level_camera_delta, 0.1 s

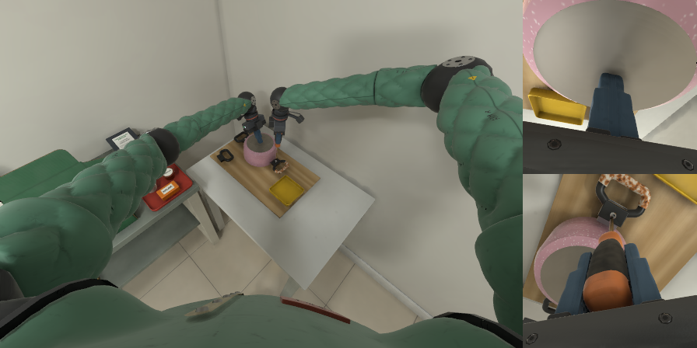R 76 706 713, 0 100 0, -6 0 -100, 29. L -8 797 789, 30 91 -30, 71 0 70, 0. Base. Head 5 53. Camera 1662, 0 81 59, 100 0 0

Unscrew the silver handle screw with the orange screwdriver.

R502500499500556500471 L500508499500500500500 B500500500 E500500
